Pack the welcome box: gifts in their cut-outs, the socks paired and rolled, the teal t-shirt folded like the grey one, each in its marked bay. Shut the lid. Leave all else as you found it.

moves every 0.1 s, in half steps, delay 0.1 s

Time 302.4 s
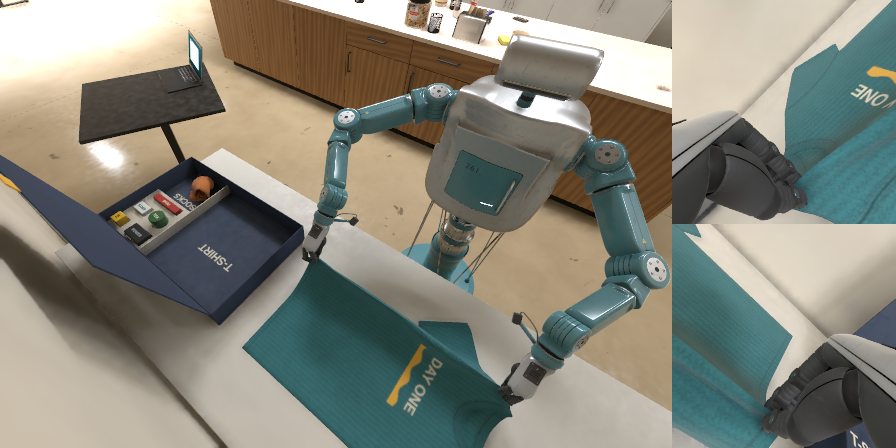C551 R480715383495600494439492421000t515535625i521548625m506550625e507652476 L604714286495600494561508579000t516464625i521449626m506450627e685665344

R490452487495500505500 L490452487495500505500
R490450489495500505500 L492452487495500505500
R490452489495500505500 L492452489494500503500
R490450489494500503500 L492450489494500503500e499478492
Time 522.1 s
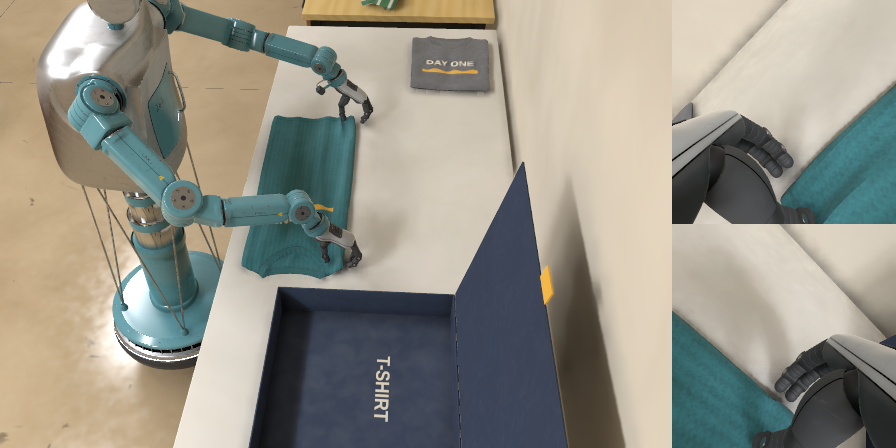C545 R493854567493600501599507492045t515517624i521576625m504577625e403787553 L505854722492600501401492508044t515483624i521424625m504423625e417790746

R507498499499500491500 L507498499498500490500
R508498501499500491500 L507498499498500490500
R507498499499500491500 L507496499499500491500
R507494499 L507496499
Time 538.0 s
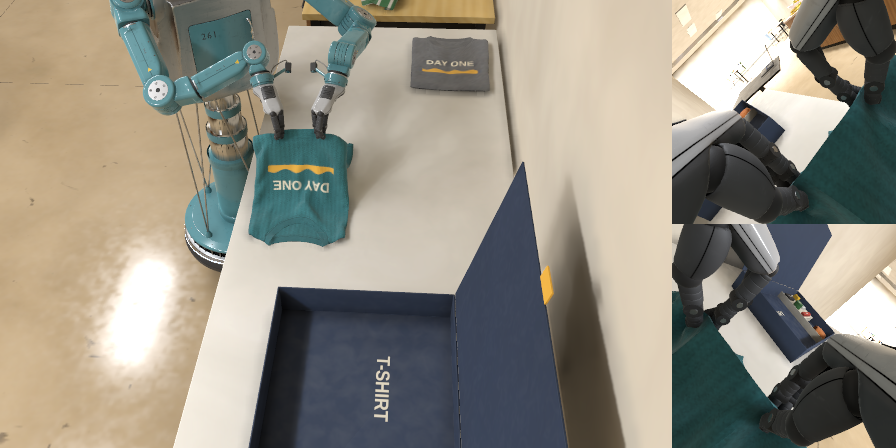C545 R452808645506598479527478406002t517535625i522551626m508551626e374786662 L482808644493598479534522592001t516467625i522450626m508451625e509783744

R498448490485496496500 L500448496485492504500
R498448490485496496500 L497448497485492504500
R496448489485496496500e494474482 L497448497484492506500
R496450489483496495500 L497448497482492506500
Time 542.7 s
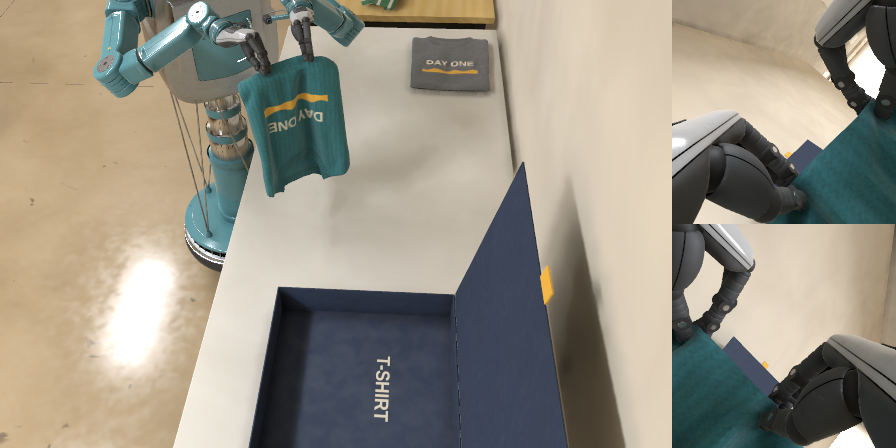C545 R452740618547567443549426454001t518536625i522552626m508552627e352758646 L478740632522567429489574567001t515465625i522449626m508450626e500773725

R500500500488492517500 L497500501509510480500
R502500501488492519500 L498498499509510480500
R501500503488490519500 L500498500509508480500
R501498503488490517500 L500500500509508480500
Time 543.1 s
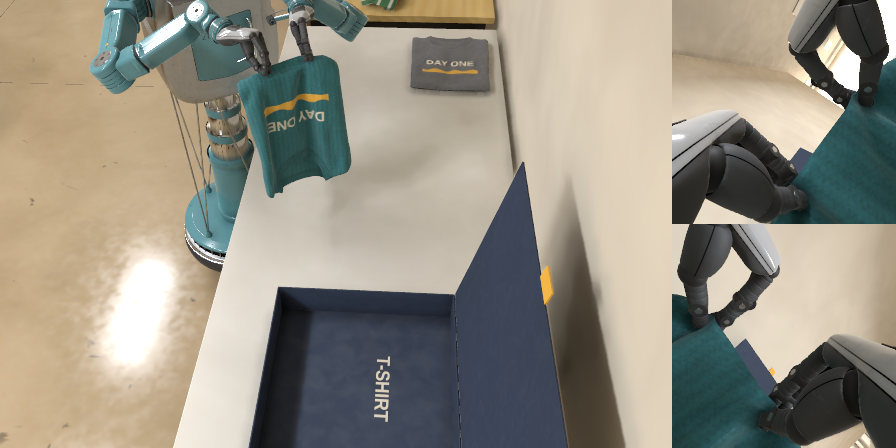C545 R452740618541568439561430464001t518536625i522552626m508552627e351755646 L477739632527568432504570571001t515465625i522449626m508450626e502769726

R500500500488492517500 L498500499508510482500
R500500500488492517500 L498500499507508483500
R502498501490492513500 L500498500504506485500
R500500500493494510500 L500500500504506486500
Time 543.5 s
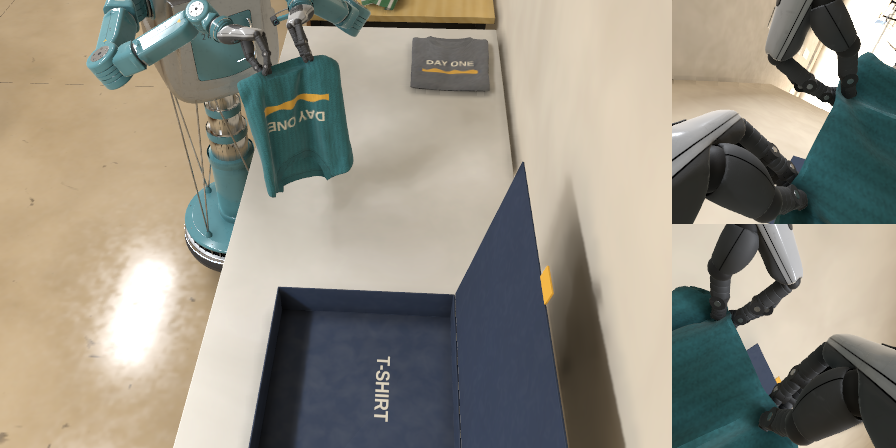C545 R452740618537567436572436474001t518536625i522552626m508551626e350751646 L477740632532568434518564574001t516465625i522449626m508450626e504766727

R500500500495496507500 L500500500504504491500
hold
R499500502499500502500
hold
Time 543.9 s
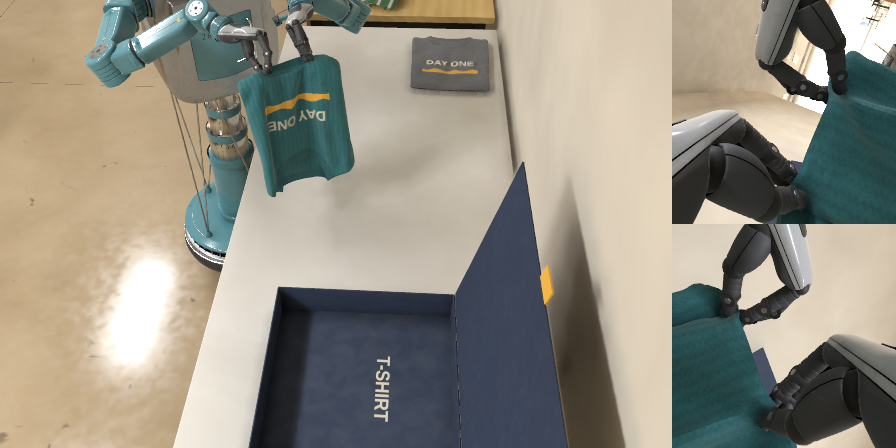C545 R452739618536567435576439479001t518536625i522552626m508551626e349750645 L478739632535567434524561575001t516465625i522449626m508450626e505764727

L499500502
hold
hold
hold
hold
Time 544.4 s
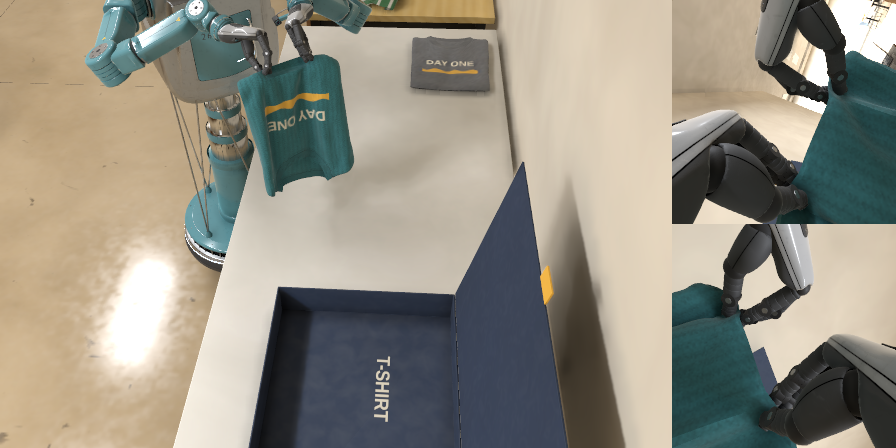C545 R452740618535567434576439479001t518536625i522552626m508551626e349750645 L477740632535567434524561575001t516465625i522449626m508450626e505764727

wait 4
B501498501
B502495502
R499500497 B504492504
B506488507
B509484509
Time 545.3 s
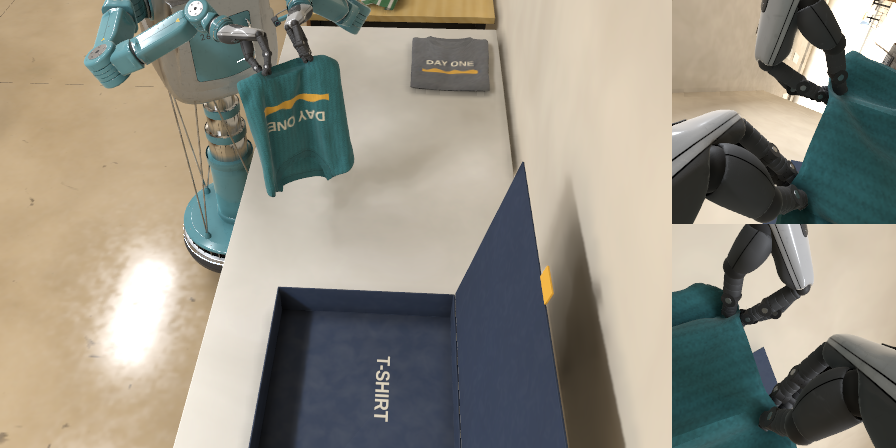C545 R452740617535567435577439479001t518536625i522552626m508551626e349750643 L477739631535567435524561575001t516465625i522449626m508450626e504764726

B511481511
B512478513
B514474515
B516470516
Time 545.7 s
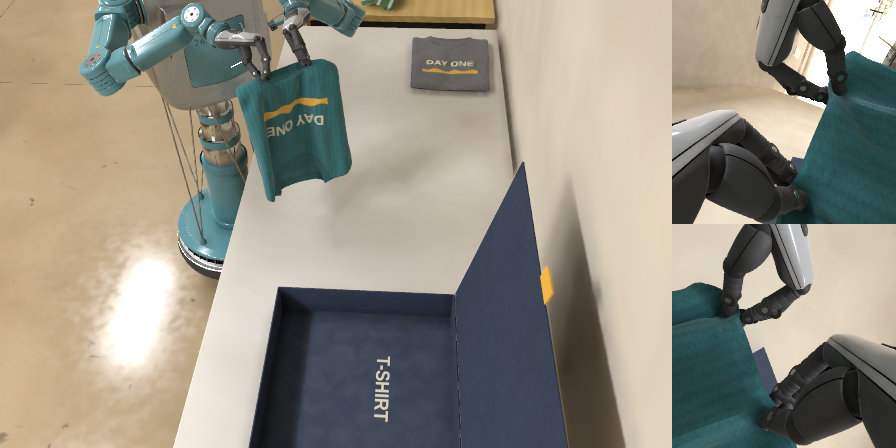C545 R451740611538567436577439482001t518536625i522552626m508551626e348750634 L476740626538567436521561576001t516465625i522449626m508450626e500764722

B517467518
B519464520
B521461522
B523458524
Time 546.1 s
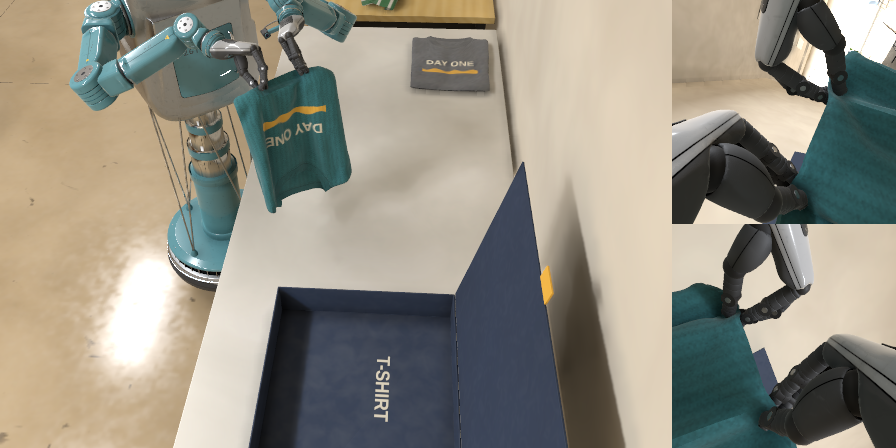C545 R451740601541567438578439486001t519536625i522552626m508551626e346750618 L475740617541567438517561577001t516465625i522449626m508450626e493764714

B525455526
B526452527
B527450528
B529448529
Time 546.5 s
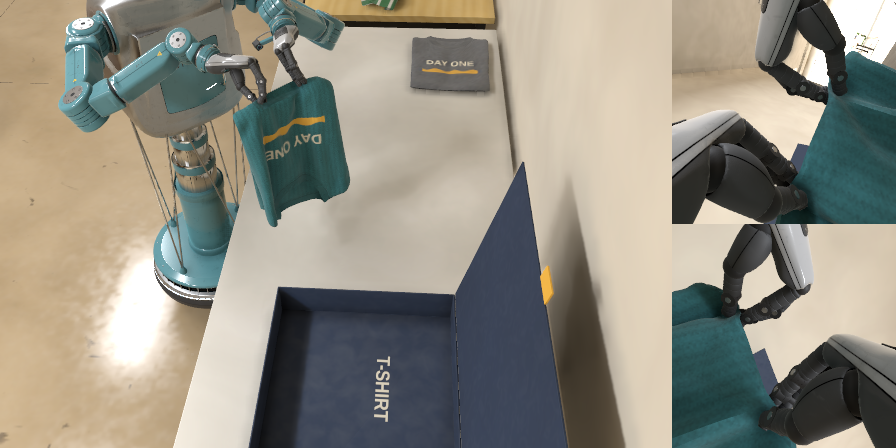C545 R451740587546567442579439492001t519536625i522552626m508551626e345750596 L474740605546567442511561578001t516466625i522449626m508450626e484764703

B530446531
B531444532
B532443533
B533441533
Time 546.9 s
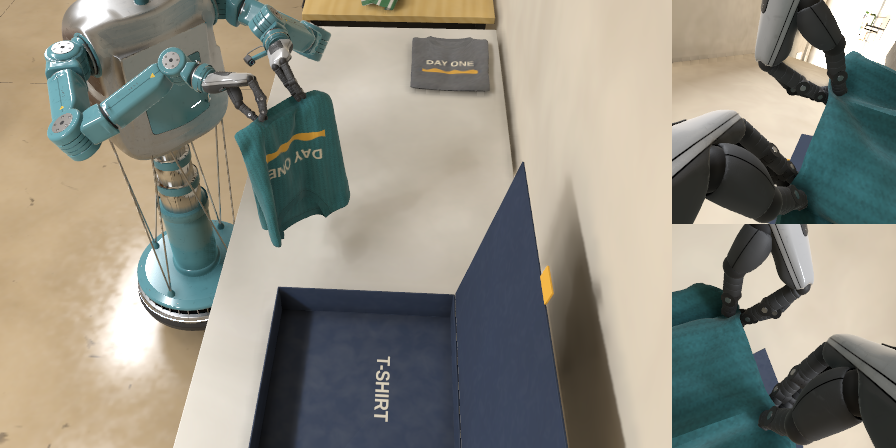C545 R453740570551567446579439500000t519536625i522552626m508551626e347750568 L474740590551567446503561579001t515466625i522449626m508450626e475764689

B534439534
B535438535
Rm497488493 B535438536
B535437536
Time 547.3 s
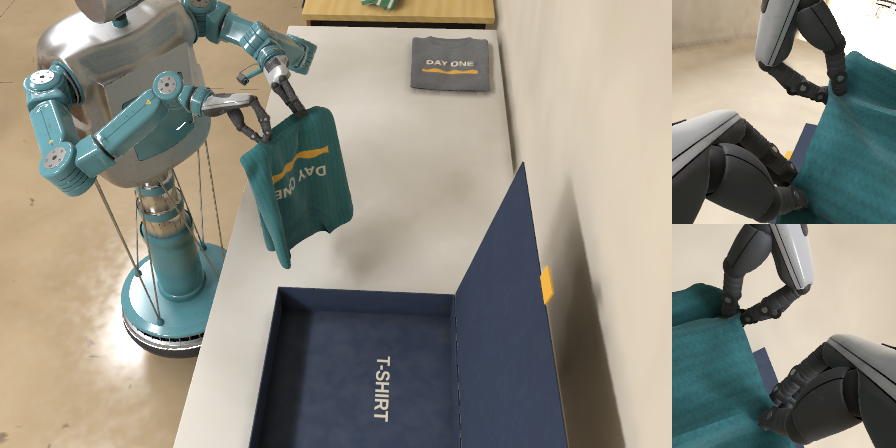C545 R456740553556567451579439507000t519536625i522552626m508551626e352750538 L475739575556567451496561579001t515466625i522449626m508450626e466764671

B535436536
B536436536
B536436536
B536436536
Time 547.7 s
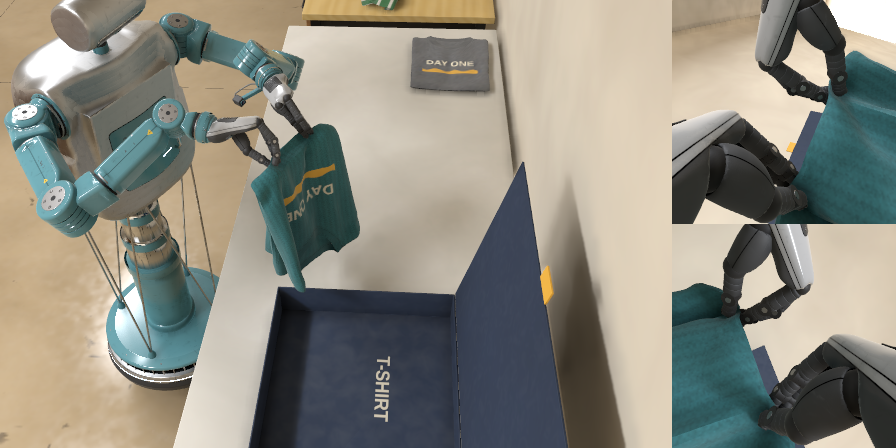C545 R463739532562567459577439517000t519536625i522552626m509551626e360750507 L479739556562567459486561578001t515466625i522450626m508450626e459764652

B536436536
B535437536
B535438536
B534439535
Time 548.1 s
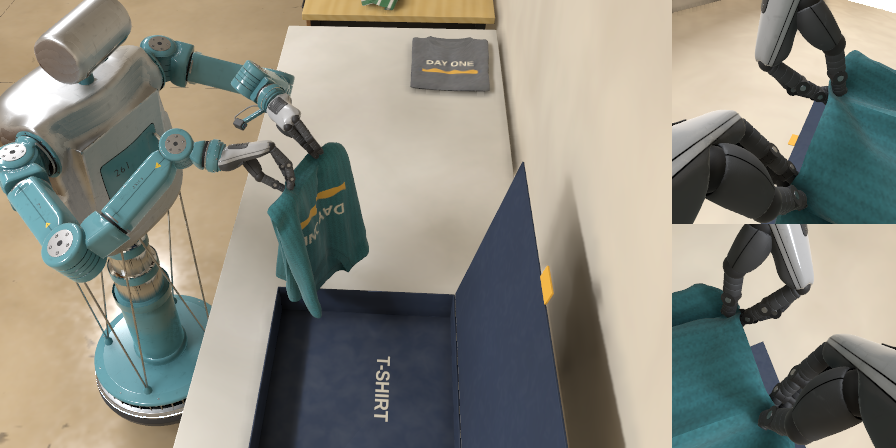C545 R471740515566567465575439525000t519536625i522552626m509551626e372750477 L484739541566567465478561576001t515466625i522450626m508450626e454764633

B534440534
B533441533
B532443532
B530445531
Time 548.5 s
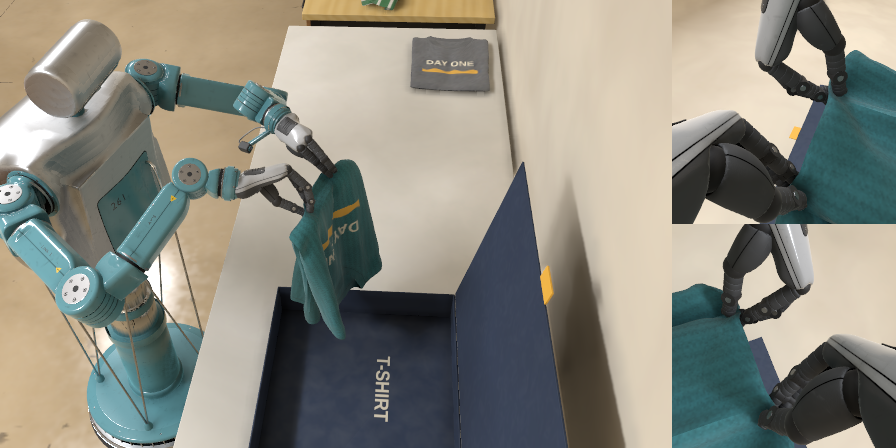C545 R482740496569567473572439534000t519536625i522552626m509551626e387750450 L492739524569567473469561573001t515466625i522450626m508450626e451764613

B529447530
B528449529
B527451528
B526454527
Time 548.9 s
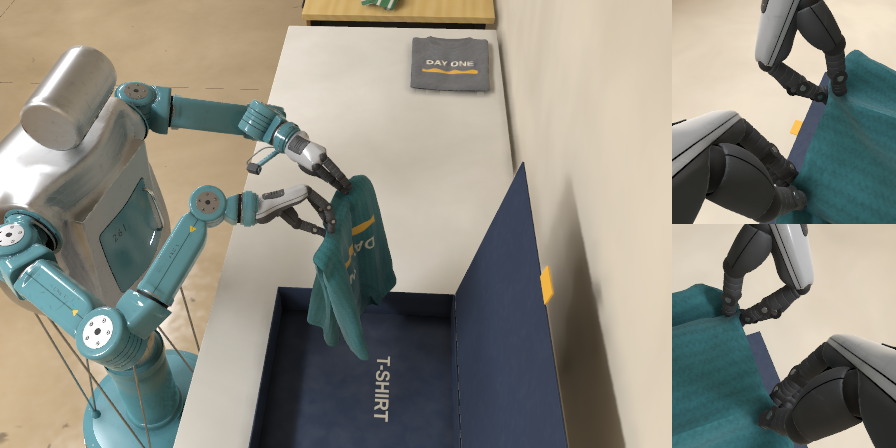C545 R491740484571567479569439540000t519536625i522552626m509550626e402750428 L499739512571567479463561570001t515466625i522450626m508450626e450764596

B524456525
B522459523
B520462521
B519465519
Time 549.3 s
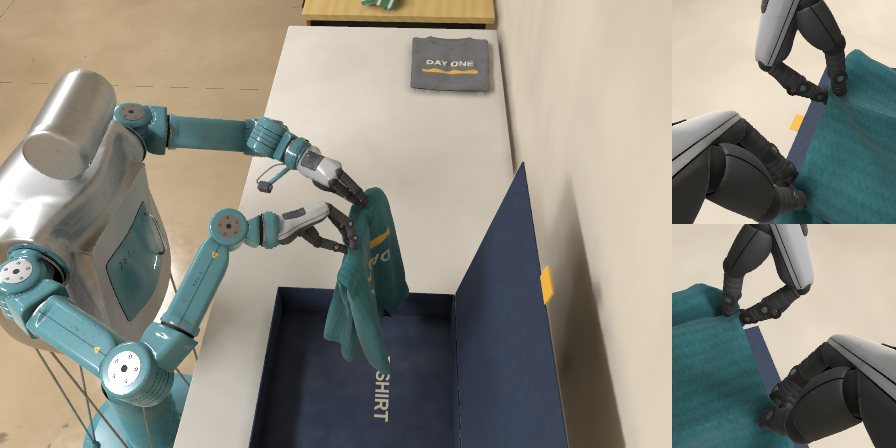C545 R502740472573567486565439546000t519536625i522552626m508550626e416750410 L507740501573567486457561567001t515466625i522450626m508450626e451764582

B517469518
B515472516
B513475514
B511478512
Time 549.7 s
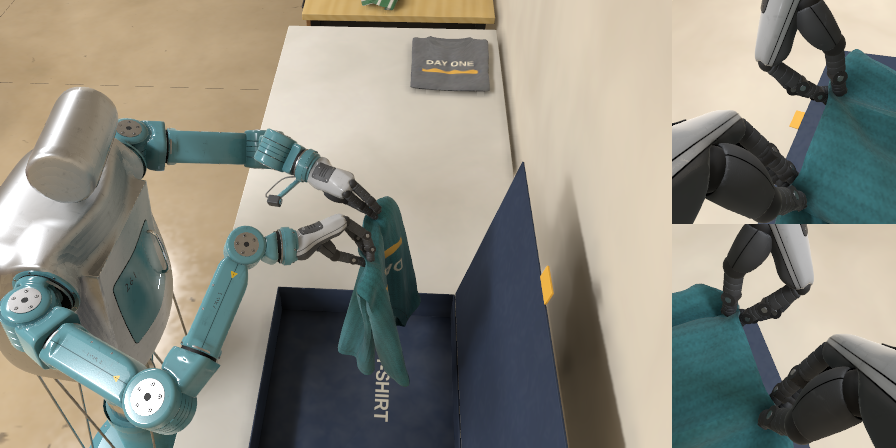C545 R509740465574567490562439549000t520536625i522552626m508550626e427750399 L513740494574567490453561564000t515466625i522450626m508450626e452764572

B509482510
B508486508
B506490506
B503494504
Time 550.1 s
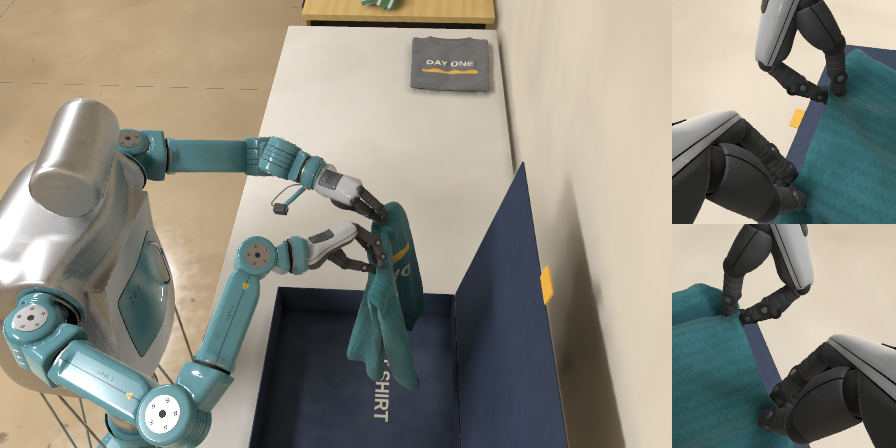C545 R513740462574567492561439551000t520536625i522552626m508550626e433750392 L516740490574567492452561563000t514466625i522450626m508450626e453764566

B501497501
hold
hold
hold
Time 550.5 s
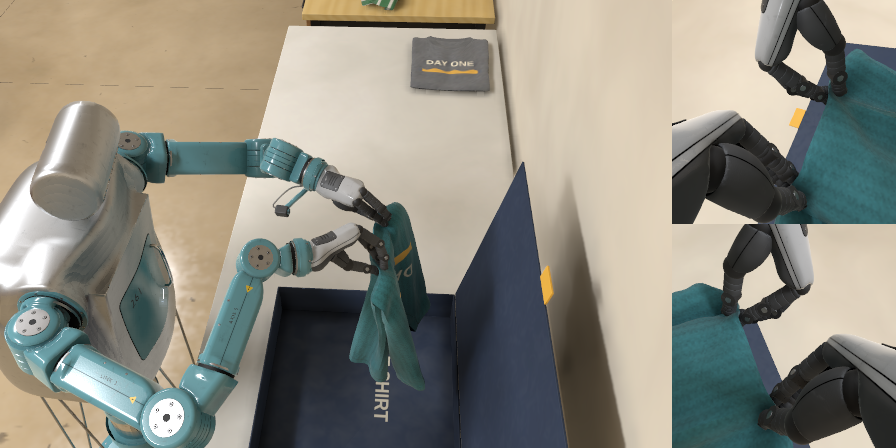C545 R514740461574567493560439552000t520536625i522552626m508550626e435750391 L517739490574567493451561562000t514466625i522450626m508450626e453764565

hold
hold
hold
hold
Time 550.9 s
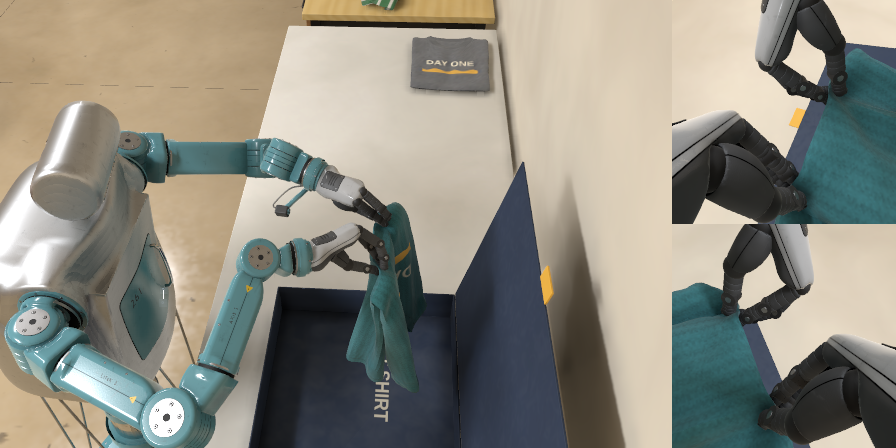C545 R514740461574567493560439552000t520536625i522552626m508550626e435750391 L517740490574567493451561562000t514466625i522450626m508450626e453764565

hold
hold
hold
hold
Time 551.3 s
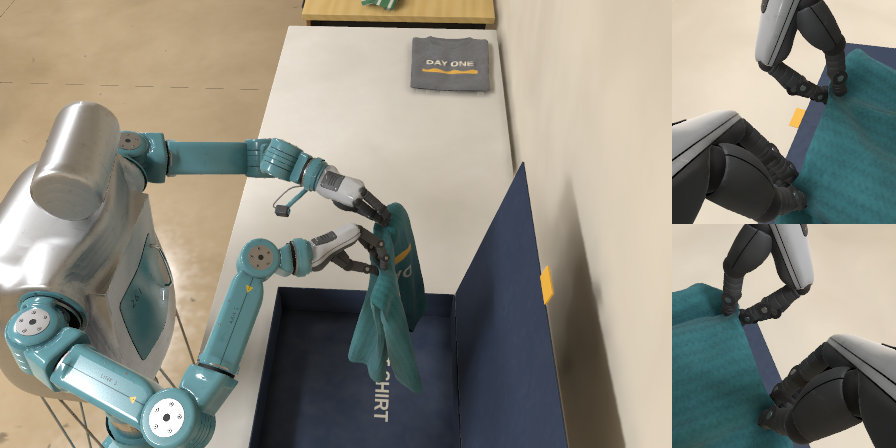C545 R514740461574567493560439552000t520536625i522552626m508550626e435750391 L517740490574567493451561562000t514466625i522450626m508450626e453764565

hold
hold
hold
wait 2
R507506499 L507506499
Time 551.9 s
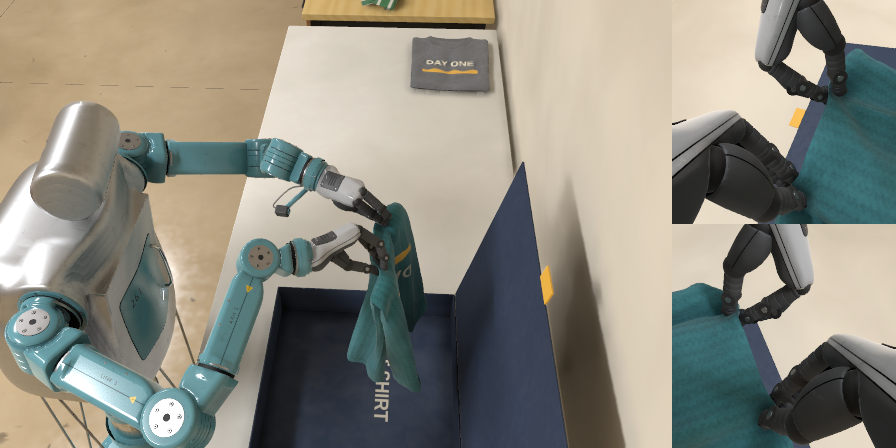C545 R514740461574567493560439552000t520536625i522552626m508550626e435750391 L517740490574567493451561562000t515466625i522450626m508450626e453764565

R514514497 L514514497
R524524495 L523524497
R529528493 L528528495
R531532494 L531532494
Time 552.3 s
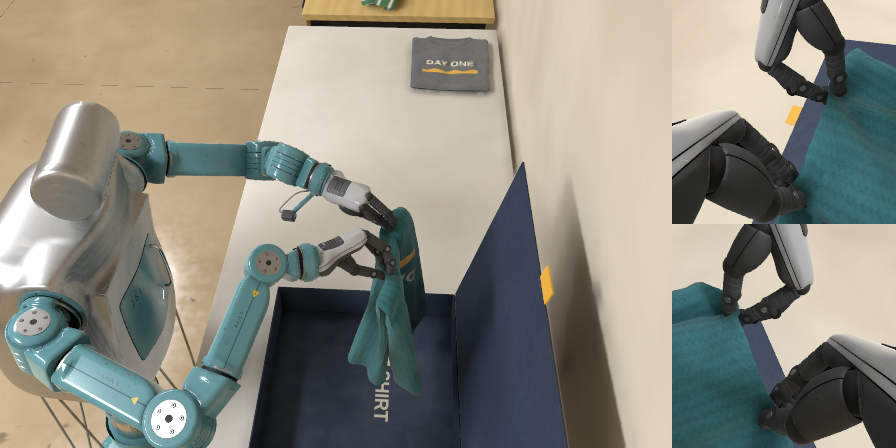C545 R518743460574567493560439552000t520536625i522552626m508550626e435751391 L521743489574567493451561562000t515466625i522450626m508450626e453765565

R531532494 L533532494
R531532494 L532532496
R533530494 L532530496
R535528495 L535528495
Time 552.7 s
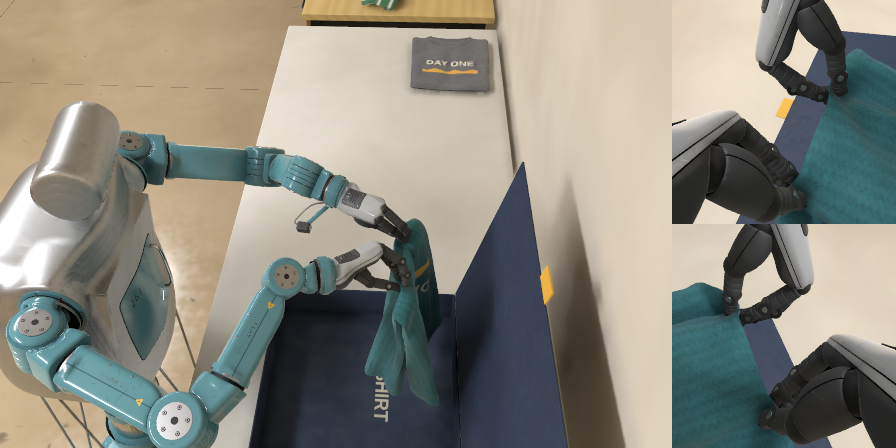C545 R525750459574567493560439552000t520536625i522552626m508550626e435755392 L528750488574567493451561562000t515466625i522450626m508450626e453768563

R535526493 L537526494502500501500
R537522494499500502500 L539522495
R539520495 L538518497
R541518496 L538518497499500502500
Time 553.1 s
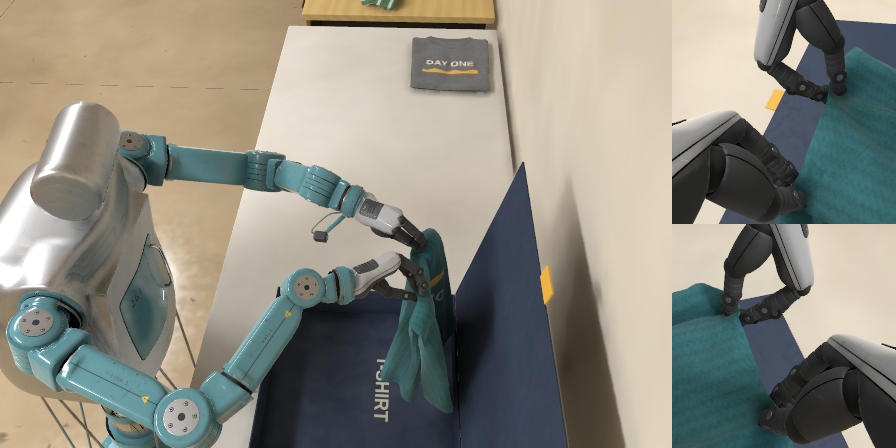C545 R533755458573568493561440552000t520536625i522552626m508550626e437758395 L536755486574567493451560563000t515466625i522450626m508450626e453769560

R541520496 L540520498
R541520496499500502500 L541520496
R539520495 L541520496501500503500
R539518495501500503500 L540520498
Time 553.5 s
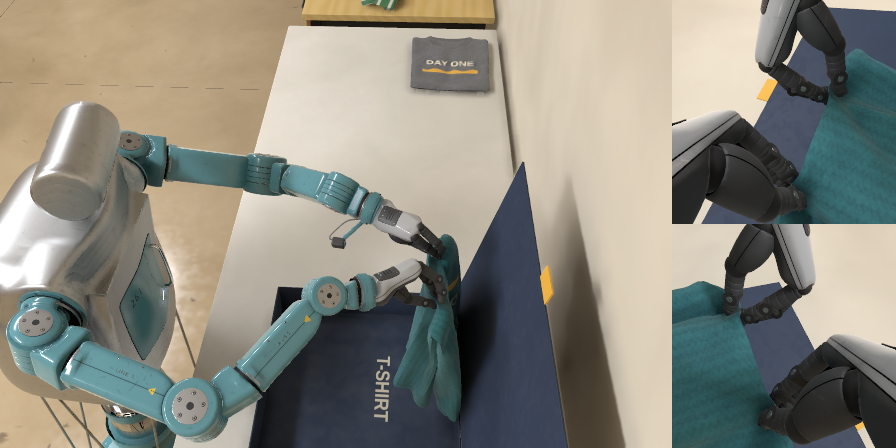C545 R542760457572569492562441552000t520536625i522552626m508550626e439758400 L544760486573568493450560562000t515466625i522450626m508450626e454768556

R538520497e511488524 L538522497501500503500
R534520497501500503500e509488524 L534522497
R530518496 L529518497499500502500
R521512496499500502500 L522512499499500502500
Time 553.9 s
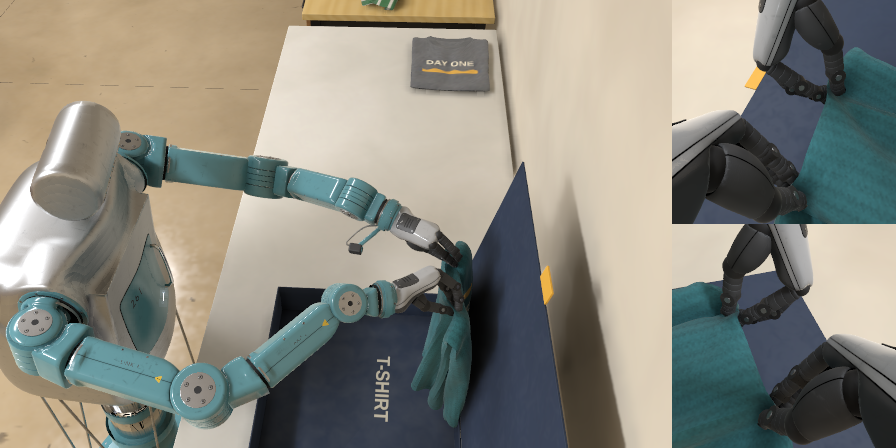C545 R549764456571570493563441551000t520536625i522552626m508550626e441756405 L552764485571570493448558563000t515466625i522450626m508451626e455766551

R514510497 L515508500
L506504501
R503502499
L500500500
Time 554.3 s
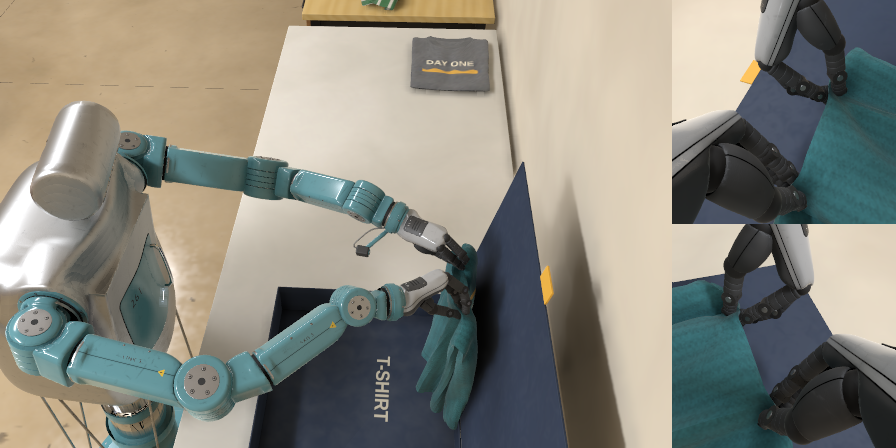C545 R552766456571570493563442551000t520536625i522552626m508550626e442756409 L555766485571570493448558563000t514466625i522450626m508451626e455764548

hold
hold
hold
hold
hold
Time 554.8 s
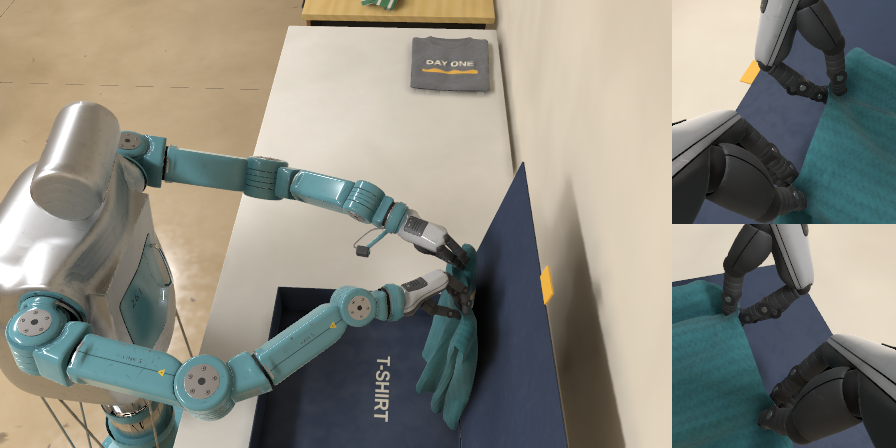C545 R552766456571570493563442551000t520536625i522552626m508550626e442756409 L555766485571570493448558563001t514466625i522450626m508451626e455764548

hold
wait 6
R502510501501498503500 L502510501501500503500
R502520501 L502522501
R496532500500500504500 L496532500500500504500
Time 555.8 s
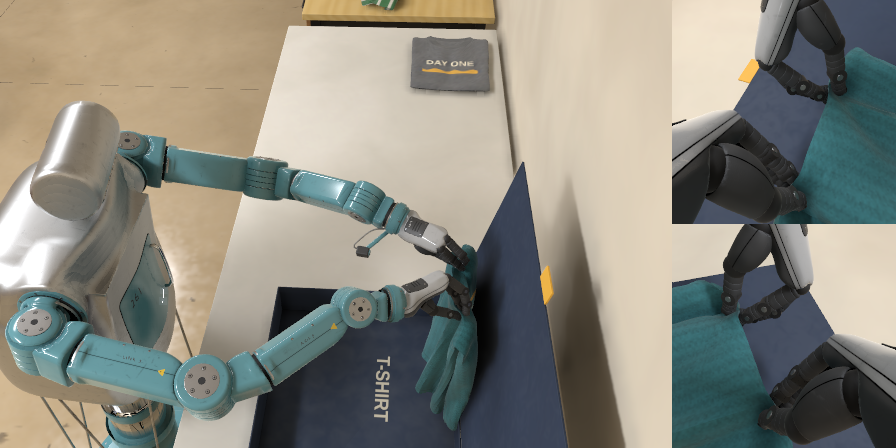C545 R552767456570571493563442552000t520536625i522552626m508550626e442756409 L555767485570571493447557563001t514466625i522450626m508451626e455764548

R489540500 L488540502500500504500
R480540500500500504500 L480540502500500504500
R473540502500500504500 L475540502500500504500
R468538504500500504500 L470538504500498504500
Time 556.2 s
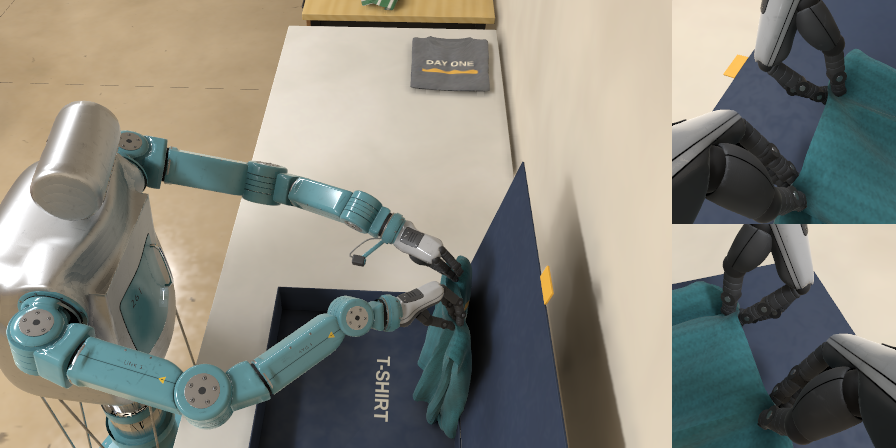C545 R550775456568573493565444551000t520536625i522552626m508550626e441760408 L553775485568573493446556563001t514466625i522450626m508451626e454769549

R468538504500500504500 L468538504500498504500
R466536503502502505500 L466536503500498504500e488528523
R464536502502502505500 L465536505499498506500
R463534504 L465536505
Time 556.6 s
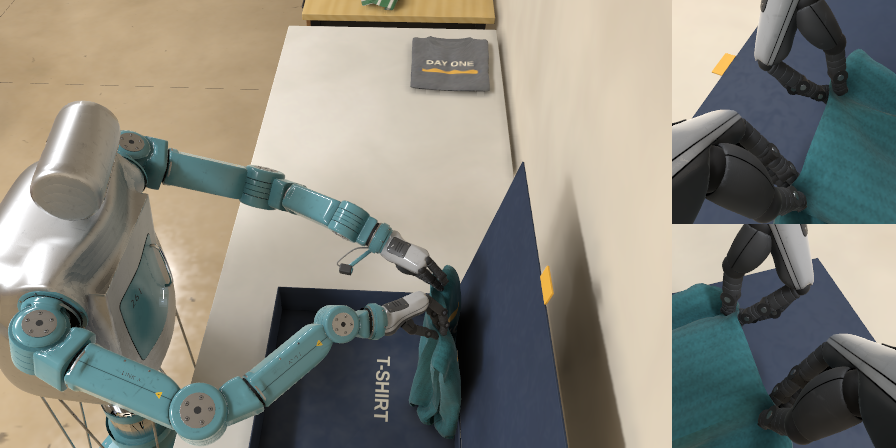C545 R542784457565576494568446550000t520536625i522552626m508550626e438767403 L545784486566575494443554562001t514466625i522450625m508451626e451776554

R466534503500502504500 L465534505498500504500
R466534503502502505500 L464534502500498504500
R464534502502502505500 L465534505499498506500
R464536502502502505500 L463534504499498506500
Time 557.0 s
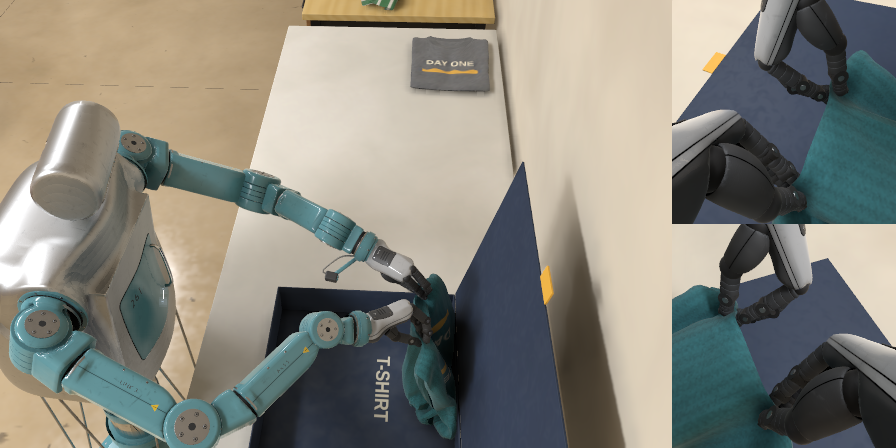C545 R535791458563578494570447549000t520536625i522552626m508550626e435773400 L537791486563577494441553561001t514466625i521450625m508451626e448783558

R463534504502502505500e485518485 L463534504499498506500
R463534504502502505500 L465534505499498506500
R463534504501502507500 L465534505499498508500
R463534504503502508500 L463534504499496508500
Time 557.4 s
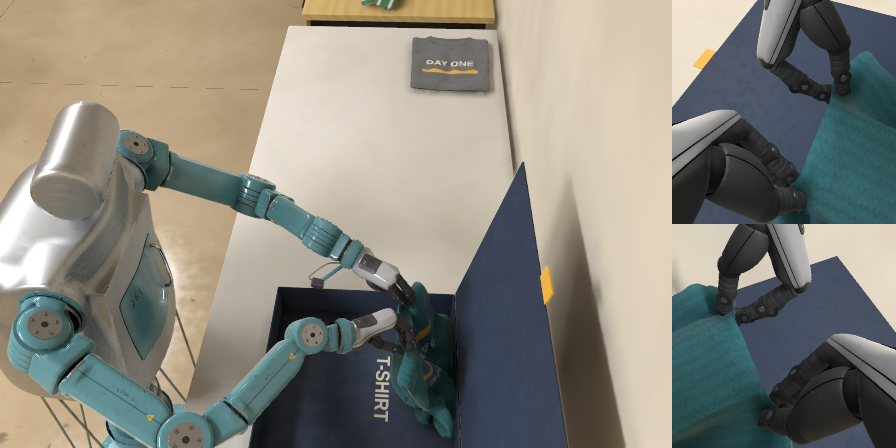C545 R527799458560580494572449547000t519536625i522552626m508550626e431778397 L530799487560580495438550560001t514466625i521450625m508451626e444789561

R464532502503502508500 L463532504499496508500
R464532502503504508500 L463532504499496508500
R463532504503504508500 L463532504499496508500
R463534504502502510500 L463532504499498508500
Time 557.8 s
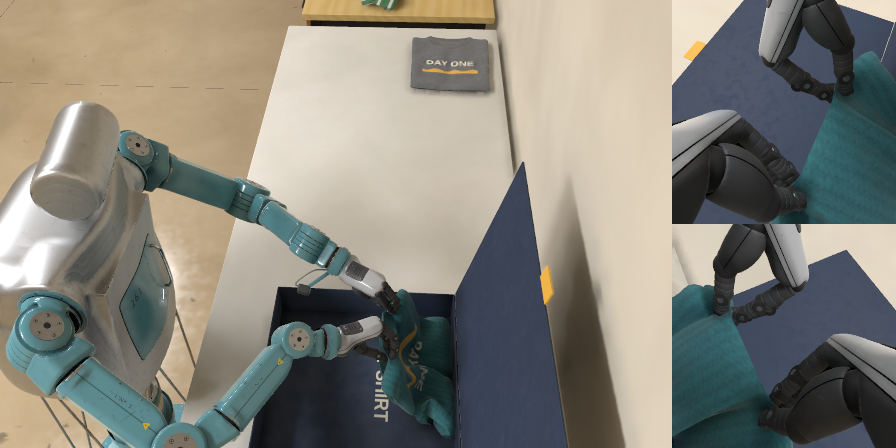C545 R519806459555583495576452544000t519536625i522552626m508550626e428782395 L521806488555583495433547558001t514466625i521451625m508451626e440794563

R463532504502502510500 L463532504500498511500
R463530504502504510500 L462532501500496511500
R462532503502504512500 L462532501500496511500
R462532503502504512500 L462532503499496513500
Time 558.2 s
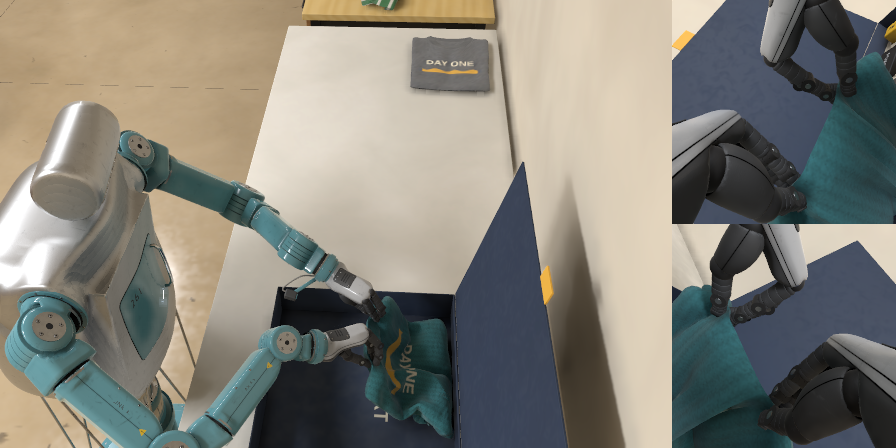C545 R511813460549587495580457541000t519536625i522552626m508550626e424786393 L513813489549587496429543556000t514466625i521451625m508451626e436799564

R463532504503504512500e490508493 L463532504499496513500
R463530504503502512500 L463532504499496513500
R464532502502502512500 L463532504501498513500e487510510
R463532504503504512500 L463530504501498513500e487508510
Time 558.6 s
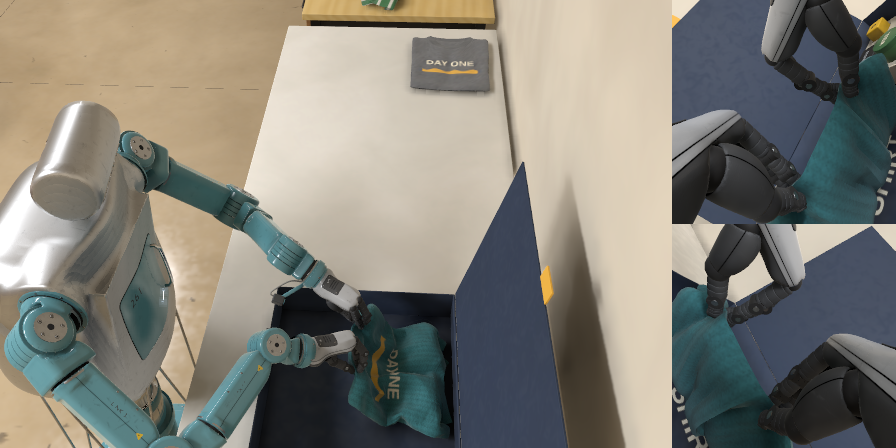C545 R502820461541591496585463538000t519536625i522552626m508550626e422789392 L505820489541591496424537553000t514466625i521451625m508451626e431802565

R463532504503504514500 L463532504501496513500e486510507
R463532504503504514500 L463532504501496513500
R464534502503504514500 L465532505500496515500
R466532503503504514500 L466532503500496515500
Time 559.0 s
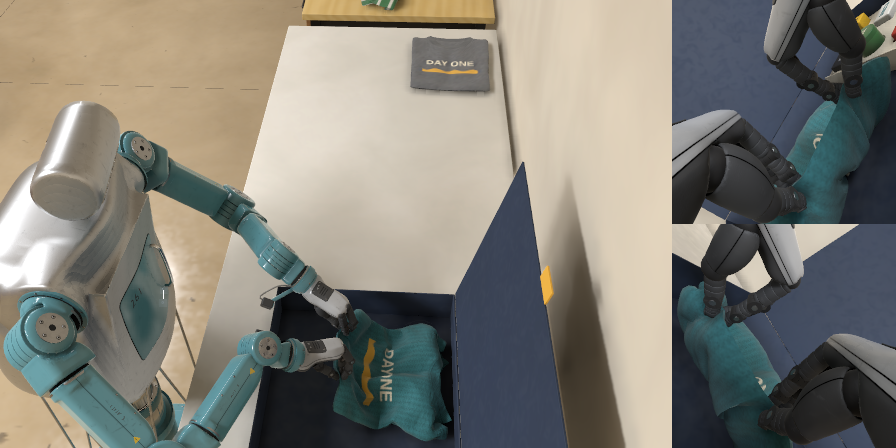C545 R494827461532595497589471535000t519536625i522552626m508550626e419792392 L497827490532595497419529552000t514466625i521451625m508451626e429805567

R466532503502504516500 L466534503500496515500
R465534505502502516500 L464534502502496516500
R465534505502502516500 L466532503502498516500
R469530502503504514500 L468530504500498515500
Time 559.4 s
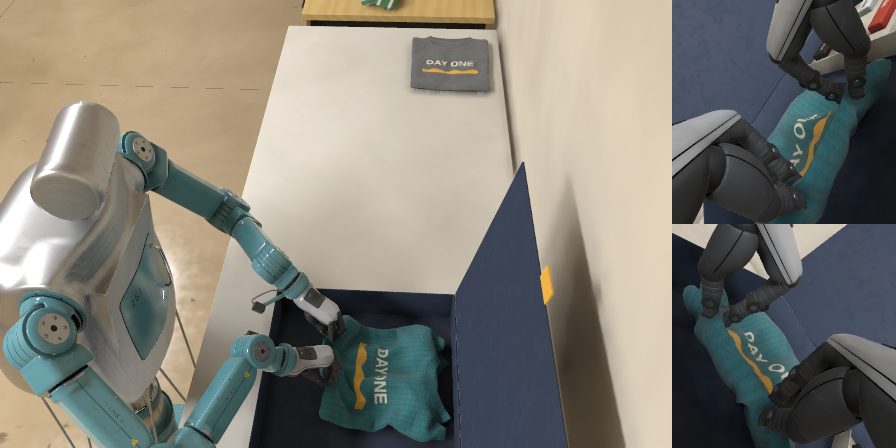C545 R486834462521598498593481533000t519536625i522552626m508550626e417794392 L489834491521598499415519549000t514466625i521451625m508451626e425807567

R473526502503504514500 L474526504501496513500
R480518502502502510500 L480520502500498511500
R487514501501500507500 L487514501501498507500
L493508501500500504500
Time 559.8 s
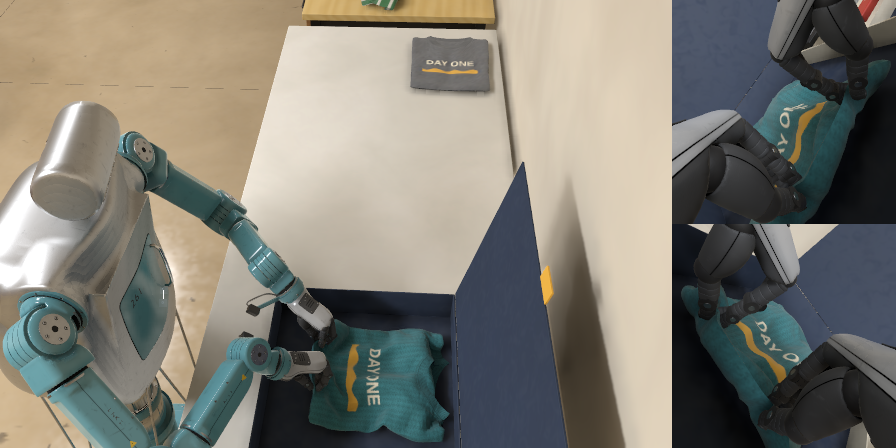C545 R481839463513599499595488530000t519536625i522552626m508550626e415796392 L484839492513599499413512548000t514466625i521451625m508451626e423809567

R498502499
L500500500500500500500
hold
hold
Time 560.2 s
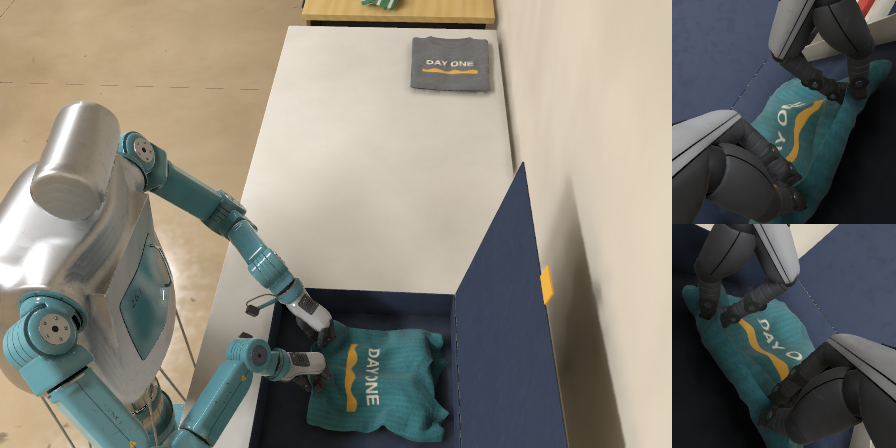C545 R480840463512599499595489530000t519536625i522552626m508550626e414797392 L483840492512599499413511548000t514466625i521451625m508451626e422809567

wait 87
R497504501499502502500 L497502503501500503500
R493508501500502504500 L492506503500498504500
R488510503501502507500 L488512503501498507500
R484512502501502509500 L483514504501498509500
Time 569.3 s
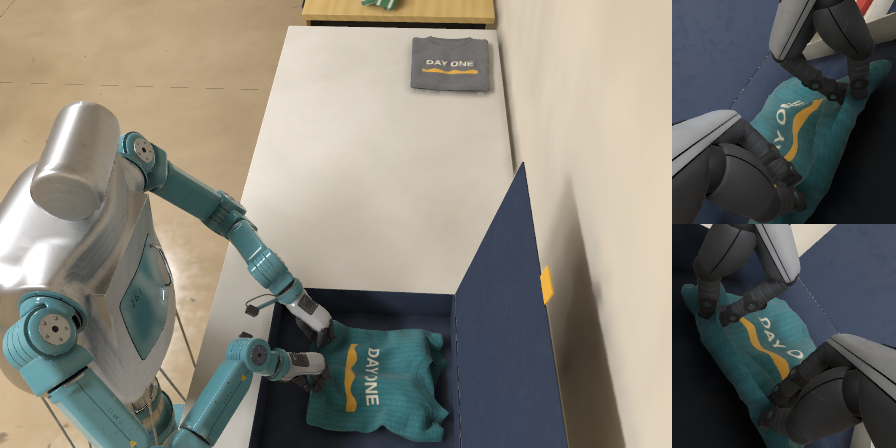C545 R480841463511599499595490530000t519536625i522552626m508550626e414797392 L482840492511599499412510547000t514467625i521451625m508451626e422809567

R483514504500502511500 L483514504500498511500
R483516504500502511500 L484514506500498511500
R483516504501502509500e500498500 L484516506502498510500
R481516503502502510500e501498498 L482516506502498510500
